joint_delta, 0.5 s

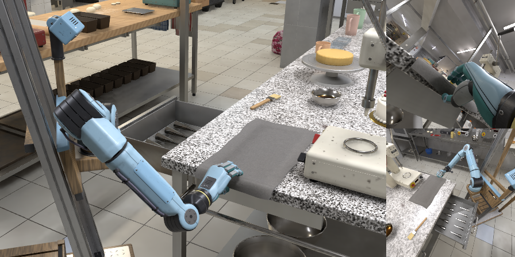R joints 103 60 44 111 58 75 -153, 602 -394 158, 74 49 -46, 33 33 88, 38, tips 15 19 124, 21 72 125, 4 72 125, -12 73 122, -27 78 110. Torso joints 508. Camera 170 -1552 889, 24 88 -42, 97 -26 2

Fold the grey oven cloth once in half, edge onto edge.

R501496502501502501502484t500506500i500490500m500490500r500490500l500493500
